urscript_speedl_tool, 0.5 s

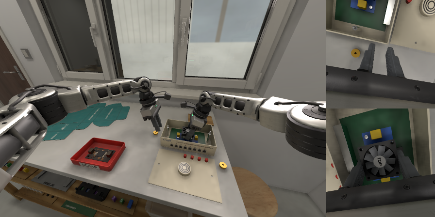R 130 381 436, -30 95 7, 23 0 97, 59. L -21 321 410, 30 95 -7, -23 0 -97, 23. Base. Camera 428, 0 48 88, 100 0 0

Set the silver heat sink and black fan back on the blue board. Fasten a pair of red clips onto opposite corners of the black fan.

speedl(in_tool([-0.008, 0.000, 0.026, 0.00, 0.00, 0.00]), a=5) # right
rq_move(147) # right
speedl(in_tool([0.000, 0.000, 0.000, 0.00, 0.00, 0.00]), a=5) # left
rq_move(202) # left
set_base([0.000, 0.000, 0.000])
